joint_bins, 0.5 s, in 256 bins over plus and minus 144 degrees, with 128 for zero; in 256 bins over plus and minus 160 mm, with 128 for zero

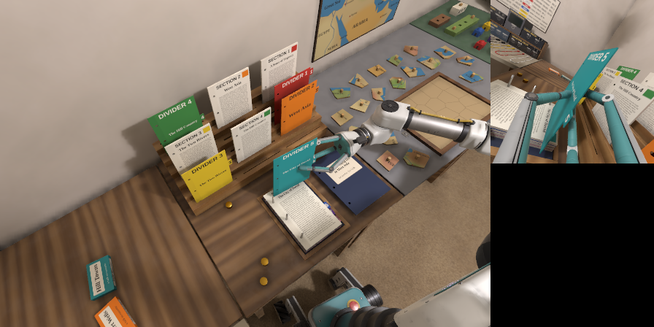R joints 38 53 -50 105 148 -50 -3, 481 2 901, -2 100 -1, 100 2 4, 0, tips 0 -7 198, 4 3 199, -4 3 199. Torso joints 302. Base. Camera 125 276 1607, 52 -15 -84, -41 -91 -9

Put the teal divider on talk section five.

129 131 127 132 127 131 141 39 128 128 128 128 128 128 128 128 128 128 128 128 128
